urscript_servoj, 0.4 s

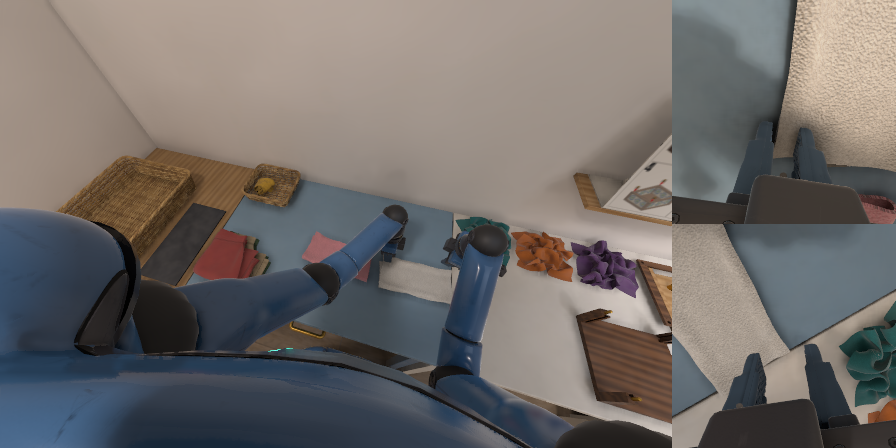R joints 3 7 115 2 -104 -78, 516 -233 928, 31 1 -95, 92 -25 30, 36. L joints -28 32 55 7 -87 -66, 538 -63 796, -6 -10 -99, -100 7 6, 21. Torso joints 696. Base. Camera 98 19 1610, 54 15 -83, 27 -96 0
servoj([0.0532, 0.1149, 2.0111, 0.0278, -1.8134, -1.3628]) # right
rq_move(158) # right
servoj([-0.4960, 0.5536, 0.9650, 0.1203, -1.5262, -1.1461]) # left
rq_move(198) # left
set_torso([0.696])
set_base([0.000, 0.000, 0.0000])

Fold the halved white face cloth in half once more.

servoj([0.0538, 0.1160, 2.0101, 0.0282, -1.8141, -1.3631]) # right
servoj([-0.5007, 0.5337, 0.9940, 0.1201, -1.5335, -1.1400]) # left
rq_move(228) # left
set_base([0.000, 0.000, 0.0004])
